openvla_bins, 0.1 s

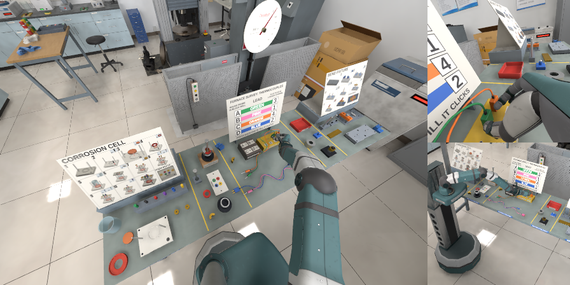R 424 -42 972, -32 -21 92, 91 -34 23, 15, tips 16 26 124, 16 67 125, 7 45 62. Base. Head 65 55. Camera 848, 0 -57 -82

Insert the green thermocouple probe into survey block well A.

132 131 117 128 129 130 40 128 128 128 128 128 128 128 127 131 128 128 128 128 128
